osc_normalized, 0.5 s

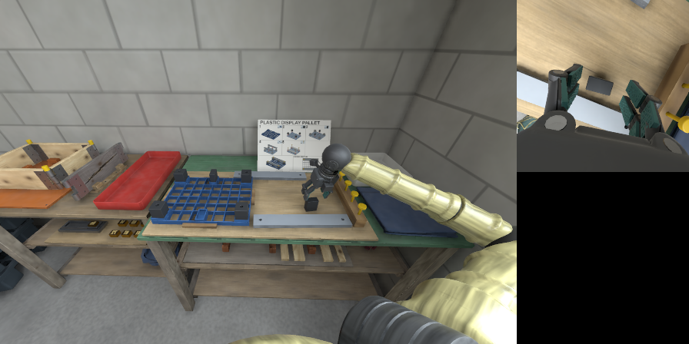R 511 -555 110, 31 -12 -94, -38 -93 0, 74. Base. Head -31 35. Camera 126 -46 627, 70 -42 -57, -52 -86 0

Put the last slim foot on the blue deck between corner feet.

[-0.011, -0.009, 0.002, 0.000, 0.000, 0.000, -0.33, 0.000, 0.000, 0.000, 0.000, 0.000]
